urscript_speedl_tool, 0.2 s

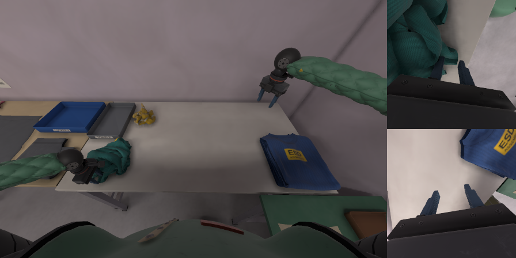R 381 421 559, 0 100 0, 56 0 -83, 60. L -508 691 254, 0 100 0, -2 0 -100, 34. Base. Head 0 49. Camera 724, 0 75 66, 100 0 0

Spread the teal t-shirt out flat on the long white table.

speedl(in_tool([0.000, 0.000, 0.000, 0.00, 0.00, 0.00]), a=5) # right
rq_move(116) # right
speedl(in_tool([-0.002, -0.004, 0.067, -0.01, -0.04, -0.04]), a=5) # left
rq_move(177) # left
set_base([0.000, 0.000, 0.00])
set_head([0.00, 0.00])
